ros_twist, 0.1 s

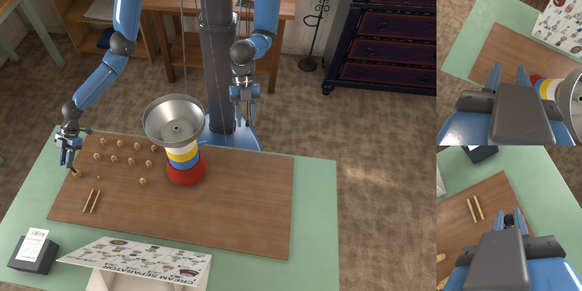R 599 -503 120, 66 -18 -73, -26 -96 0, 22. L 472 202 362, 62 16 -77, 25 -97 0, 36. Base. Camera 1107 253 1197, -53 -13 -84, -17 98 -4

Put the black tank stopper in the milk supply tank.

right_twist: {linear: {x: -0.005, y: 0.010, z: 0.222}, angular: {x: 0.00, y: 0.00, z: 0.00}}
right_gripper: {position: 0.000}
left_twist: {linear: {x: 0.000, y: 0.000, z: 0.000}, angular: {x: 0.00, y: 0.00, z: 0.00}}
left_gripper: {position: 0.036}
cmd_vel: {linear: {x: 0.000, y: 0.000}, angular: {z: 0.00}}
